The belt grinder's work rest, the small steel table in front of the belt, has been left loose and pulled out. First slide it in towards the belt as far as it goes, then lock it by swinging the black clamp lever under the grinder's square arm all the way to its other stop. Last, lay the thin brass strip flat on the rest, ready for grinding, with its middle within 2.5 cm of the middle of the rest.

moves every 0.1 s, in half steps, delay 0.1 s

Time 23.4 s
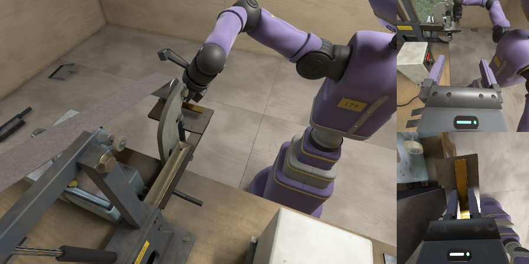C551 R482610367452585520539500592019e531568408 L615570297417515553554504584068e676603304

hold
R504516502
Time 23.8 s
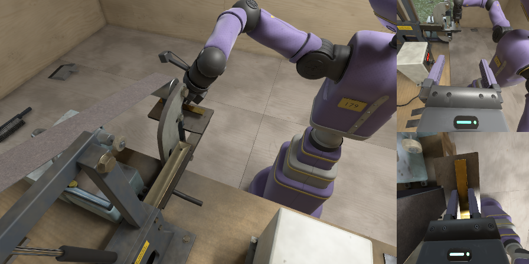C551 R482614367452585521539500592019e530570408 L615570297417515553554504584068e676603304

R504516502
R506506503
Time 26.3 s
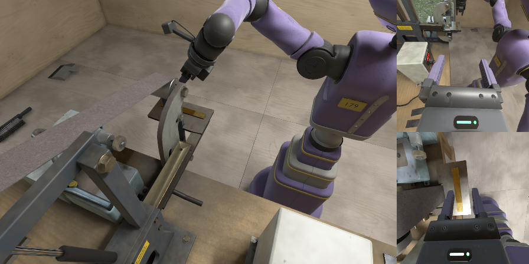C551 R486596372452585522540500591034e535563412 L615570297417515553554504584068e676603304

hold
hold
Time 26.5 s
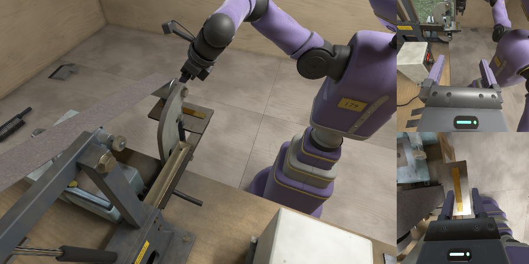C551 R486596372452585522540500591034e535563412 L615570297417515553554504584068e676603304

done
